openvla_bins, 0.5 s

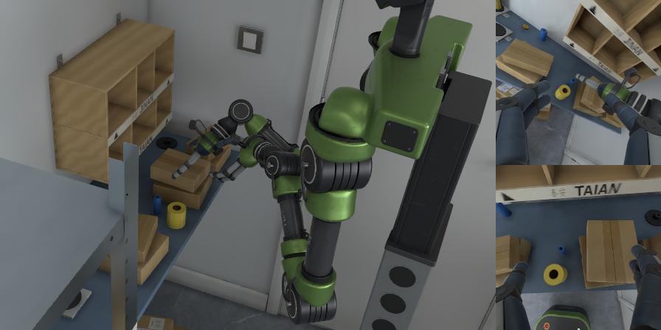R -194 -13 1949, -68 47 56, 28 -54 79, 126, tips 0 -83 140, 12 82 142, -12 82 142. L -81 -15 1764, -81 20 56, 12 -87 48, 82, tips 0 50 146, 12 -49 147, -12 -49 147. Base. Camera 1320, 11 -81 -57

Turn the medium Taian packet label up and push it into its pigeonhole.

128 127 130 128 128 128 255 128 128 128 128 128 128 128 128 128 128 127 130 128 128 128 165 128 128 128 128 128 128 128 128 128 178 110 110
